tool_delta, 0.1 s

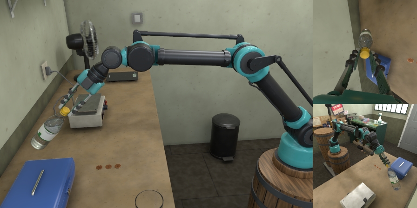R -339 441 875, -70 71 -14, 72 67 -20, 30. Camera 656, -1 44 90, 100 2 0

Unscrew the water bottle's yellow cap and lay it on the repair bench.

R501509448484508532470
